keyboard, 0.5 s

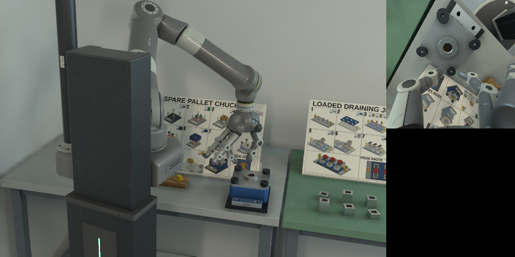R 193 691 1637, 0 100 0, -92 0 -39, 34, tips 0 -30 176, 30 124 157, 0 27 178, -30 124 157. Base. Camera 1575, 1 34 94, 100 -3 0

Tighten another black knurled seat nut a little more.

> d21 r10 s29 q49 ring 0 2 -2
